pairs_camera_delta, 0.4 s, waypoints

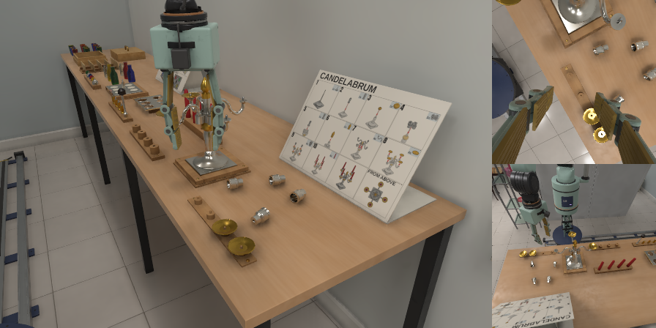R -113 -59 810, 2 88 47, 99 3 -10, 77. Base. Camera 507, -2 -89 -45

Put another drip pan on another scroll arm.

position x=+65 y=+151 z=-39 rotation rx=-1.7 ry=-5.4 rz=-2.4 grip=+1 | base forward=+0 left=+0 turn_left=+0.0
